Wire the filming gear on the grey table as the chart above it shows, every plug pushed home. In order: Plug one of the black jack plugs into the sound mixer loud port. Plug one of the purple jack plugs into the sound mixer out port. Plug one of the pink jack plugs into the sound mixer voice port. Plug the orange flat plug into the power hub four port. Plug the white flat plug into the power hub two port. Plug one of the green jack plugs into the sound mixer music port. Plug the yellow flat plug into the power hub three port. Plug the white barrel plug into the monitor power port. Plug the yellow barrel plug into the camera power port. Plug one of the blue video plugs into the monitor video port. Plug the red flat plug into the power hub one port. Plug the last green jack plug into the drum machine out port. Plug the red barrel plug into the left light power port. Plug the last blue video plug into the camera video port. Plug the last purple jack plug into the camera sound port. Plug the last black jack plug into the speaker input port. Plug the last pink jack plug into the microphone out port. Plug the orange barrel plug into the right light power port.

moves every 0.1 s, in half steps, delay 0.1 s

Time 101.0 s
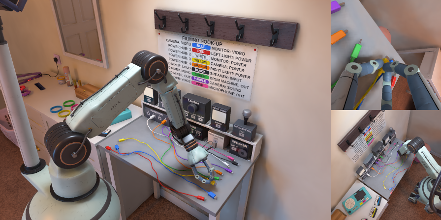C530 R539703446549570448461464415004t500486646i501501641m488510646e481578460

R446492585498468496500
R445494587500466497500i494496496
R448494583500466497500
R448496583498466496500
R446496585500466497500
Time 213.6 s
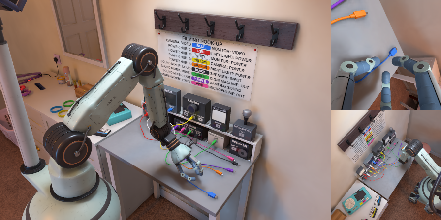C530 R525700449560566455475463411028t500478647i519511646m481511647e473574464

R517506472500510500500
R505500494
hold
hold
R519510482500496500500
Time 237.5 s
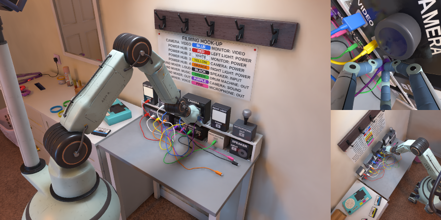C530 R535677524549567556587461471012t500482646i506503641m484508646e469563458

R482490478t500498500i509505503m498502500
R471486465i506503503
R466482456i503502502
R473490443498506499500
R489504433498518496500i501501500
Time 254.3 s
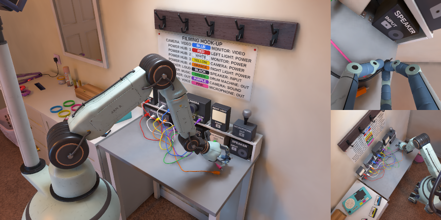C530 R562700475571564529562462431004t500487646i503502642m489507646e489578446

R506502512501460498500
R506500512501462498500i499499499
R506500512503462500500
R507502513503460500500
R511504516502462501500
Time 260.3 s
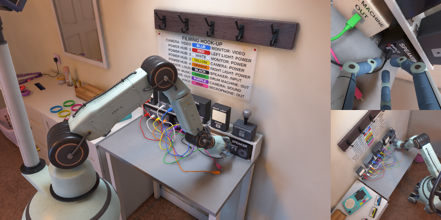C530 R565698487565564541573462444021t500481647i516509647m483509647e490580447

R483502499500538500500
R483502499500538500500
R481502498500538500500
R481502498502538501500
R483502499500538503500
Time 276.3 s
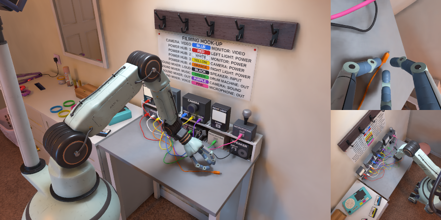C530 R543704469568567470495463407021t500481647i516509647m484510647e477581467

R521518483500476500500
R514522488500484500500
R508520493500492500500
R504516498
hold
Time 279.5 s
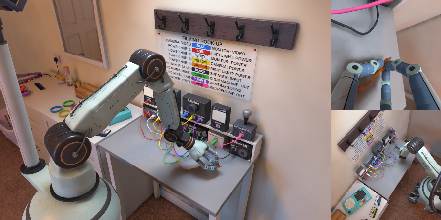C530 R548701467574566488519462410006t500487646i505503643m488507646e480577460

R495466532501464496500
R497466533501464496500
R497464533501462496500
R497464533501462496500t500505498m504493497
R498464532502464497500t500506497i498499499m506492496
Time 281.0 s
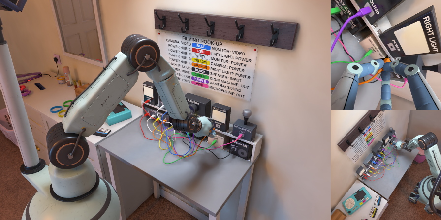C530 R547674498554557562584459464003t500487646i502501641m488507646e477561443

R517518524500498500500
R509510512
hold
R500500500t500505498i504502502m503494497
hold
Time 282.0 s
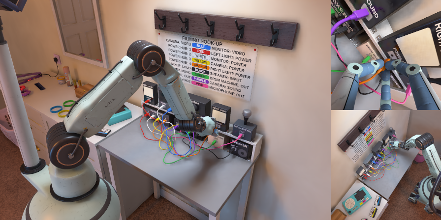C530 R551678504551557564586460467006t500487646i506503644m487507646e481566446

R506498505501498506500
R508500503
R506504502
R505504504
R505502504
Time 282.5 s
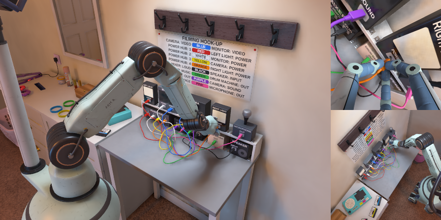C530 R553678505548559565588463469006t500487646i506503644m487507646e482567445

R504500505
R504498505
R505498506t500505497i499499499m506495497
R505498506t500506497i498499499m507494496
R505500506t500507496i496498498m509494495
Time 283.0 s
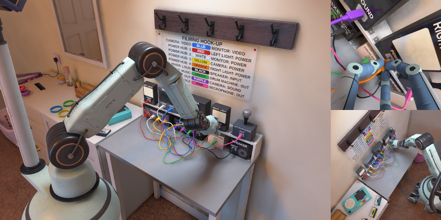C530 R554678506548559565588463469006t500487646i506503644m487506646e482568446

Rt500508496i496498497m511494494
R500500500t500510495i495497496m512493493
Ri496497497m513492493
Rt500510495m512491493
Ri497498499
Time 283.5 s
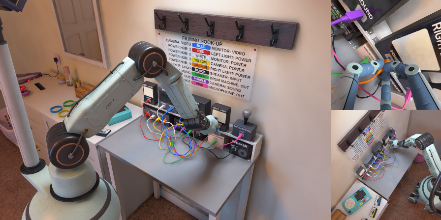C530 R554678506548559565588463469003t500488645i502501641m488507646e482567446

hold
hold
Rt500512494i495497497m514490491
R503500502t500515492i491495494m518487488
Rt500516491i491494493m519487487
R505502506
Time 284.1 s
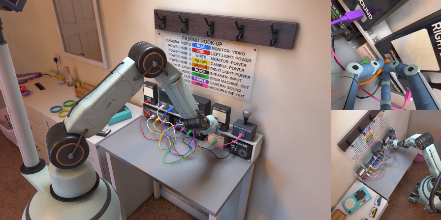C530 R554678506548559565587463469002t500488645i502501641m488507646e482567446

R505502509
R508502509i491495494
R508502509
R509502512
R510502513
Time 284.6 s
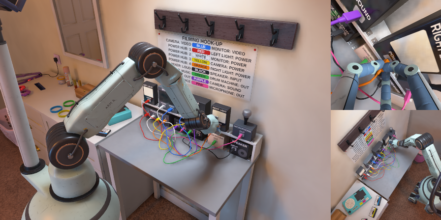C530 R554677507548559565588463469002t500488645i501501641m488506646e482568446

R512502514
R510504513
Ri493496495m519487487
hold
hold
R505502504t500508496i496498498m510493495
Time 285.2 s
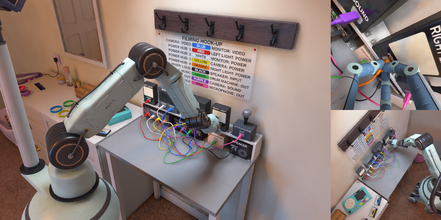C530 R555677508548559565588463469001t500488645i501500640m488506646e482568447

R500502500t500501500i500500501m501500500
R500502500t500498500i502501500m498501500
R500502500t500496500i504502500m496502500
Rt500489500i513508502m491505500
R498500496t500475500i526515505m478512500
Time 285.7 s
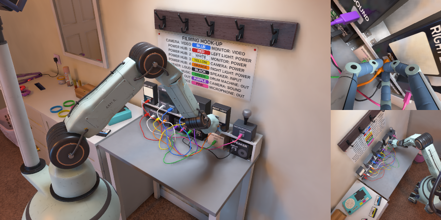C530 R555678508548559565588463469008t500484646i504502641m485508646e482568446

R487494485t500470500i530518505m472516500
R477488472t500473500i531518503m476514500
R466480459i521512501
R458476447i513507500
R448474437496500502500
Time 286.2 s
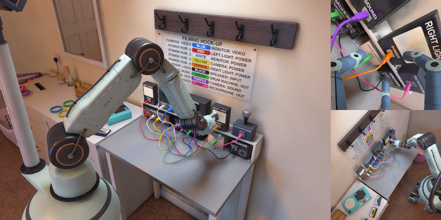C530 R550675502548559565587463468081t500450646i539523646m457524647e480564443

R443474430492500504500i503502500
R439472425490500503500
R438472424489500504500
R448476437489502504500
R460484454492502504500
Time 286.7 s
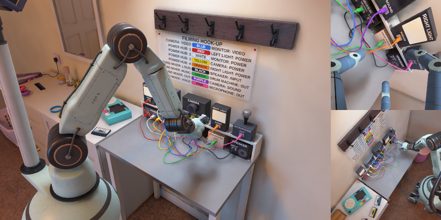C530 R534668482547564561588463470088t500448646i545526646m455526646e469550433

R478492476496500502500
hold
hold
R500500500
hold
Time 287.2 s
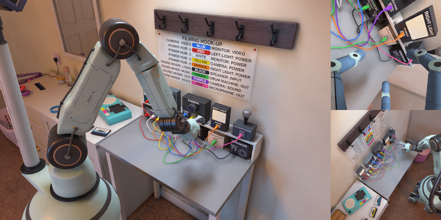C530 R529666476547566558588463471088t500448646i545526646m455526646e464545430

hold
hold
hold
hold
hold
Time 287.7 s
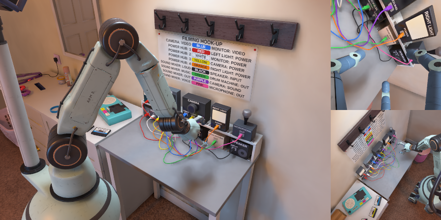C530 R529665476547566558588463471088t500448646i545526646m455526646e464545430

hold
hold
hold
hold
hold
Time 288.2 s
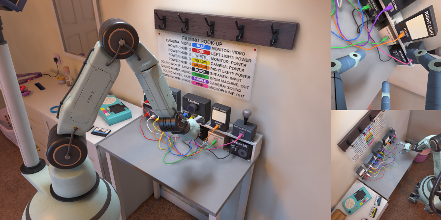C530 R529665476547566558588463471088t500448646i545526646m455526646e464545430

done
